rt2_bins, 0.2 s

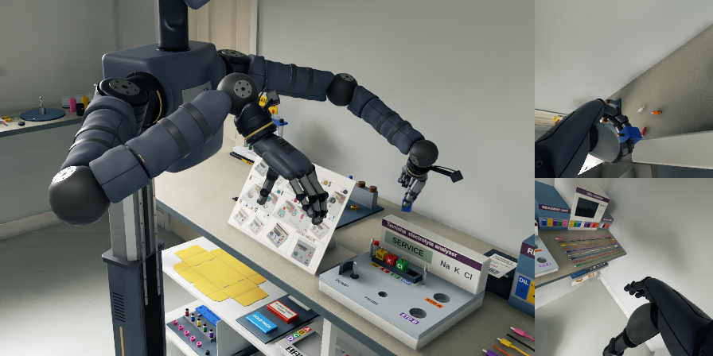R 486 -256 459, 0 0 -100, 100 0 0, 96, tips 15 -12 123, 21 106 124, 4 106 125, -13 107 122, -28 104 102. L 558 430 210, -29 0 -96, 3 -100 -1, 17, tips 15 -30 124, 24 -62 125, 6 -62 125, -10 -42 56, -22 -42 51. Base. Camera 852 -1091 894, -41 83 -39, 89 46 3

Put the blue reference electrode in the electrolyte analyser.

0 128 128 128 128 128 128 0 128 128 128 128 128 128 128 128 128 128 128 128 128 128 128 128 127 128 128 127 127 250 128 128 128 128 128 128 128 128 128 128 128 128 128 128 128 128 128 111
